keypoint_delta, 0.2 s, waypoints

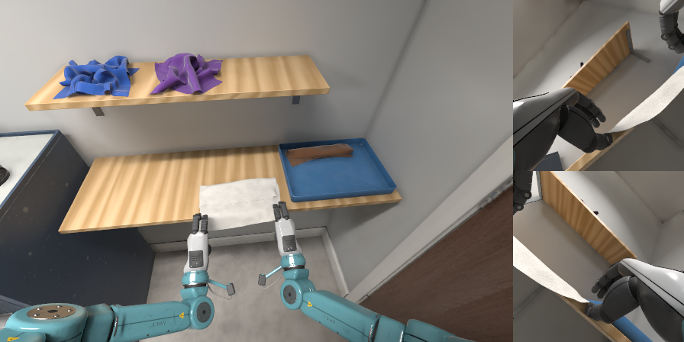R 63 598 380, -10 37 92, -5 -93 37, 22, tips 15 26 124, 21 64 125, 4 64 125. L -152 600 342, -10 37 92, 4 93 -37, 23, tips 16 -26 124, 21 -64 125, 4 -64 125. Base. Camera 612, 0 74 67, 100 0 0

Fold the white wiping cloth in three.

R501503499499492503500508497t500505500i500495500m500495500 L501502499500492503500507497t500496500i500505500m500505500 B500500500
